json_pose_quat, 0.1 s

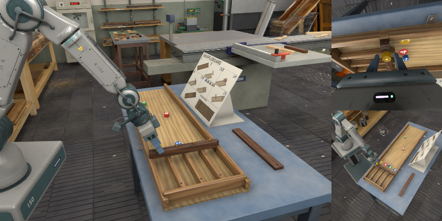R 560 118 934, 40 9 -91, -23 97 -1, 43. Base. Camera 604 -629 1419, -2 91 -42, 100 0 -3
{"arm": {"position": [0.560, 0.118, 0.934], "rotation": [0.211, -0.113, 0.971, 0.022], "gripper": 0.043}, "base": [0.000, 0.000, 0.000]}

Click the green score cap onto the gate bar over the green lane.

{"arm": {"position": [0.558, 0.124, 0.958], "rotation": [0.213, -0.115, 0.970, 0.022]}}
